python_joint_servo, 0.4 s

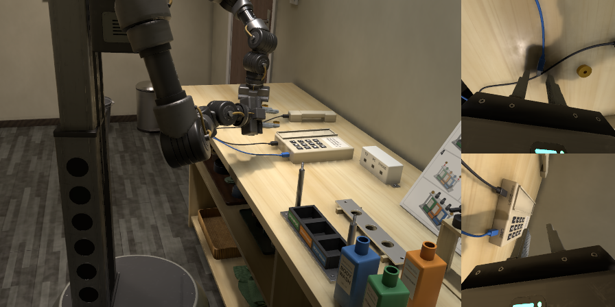R joints 18 17 -83 103 48 -28 77, 464 31 126, 84 48 -24, -5 51 86, 34. L joints 75 41 -117 100 -55 -18 43, 435 309 31, 0 0 -100, 97 -23 0, 34. Torso joints 838. Base. Camera 185 -1371 615, 10 91 -40, 100 -8 5
right.servo_j([0.312, 0.299, -1.450, 1.805, 0.833, -0.491, 1.344])
right.gripper.move(0.034)
left.servo_j([1.303, 0.714, -2.042, 1.752, -0.960, -0.308, 0.757])
left.gripper.move(0.034)
torso.move(0.838)
base.move(0.000, 0.000, 0.000)

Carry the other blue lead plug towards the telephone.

left.servo_j([1.275, 0.700, -2.046, 1.718, -0.934, -0.315, 0.720])
left.gripper.move(0.026)
